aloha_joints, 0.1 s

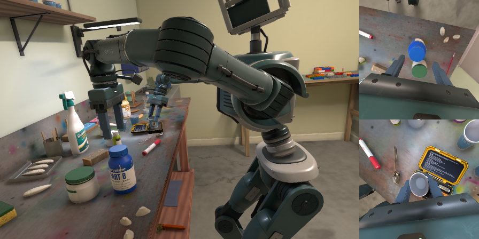R joints 71 72 -68 111 91 -68 -11, 473 -278 69, 31 35 -88, 74 -67 0, 43. L joints -54 136 66 94 115 -92 -140, 469 233 196, 0 1 -100, 9 100 1, 72. Torso joints 381. Base. Camera 221 816 392, 10 -95 -29, -99 -8 -10
[-0.935, 2.377, 1.155, 1.643, 2.011, -1.598, -2.445, 0.65, 1.241, 1.255, -1.193, 1.939, 1.588, -1.185, -0.189, 0.39, 0.381, 0.000, 0.000, 0.000]

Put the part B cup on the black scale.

[-0.935, 2.377, 1.155, 1.643, 2.011, -1.598, -2.445, 0.65, 1.241, 1.255, -1.193, 1.939, 1.588, -1.185, -0.189, 0.62, 0.381, 0.000, 0.000, 0.000]
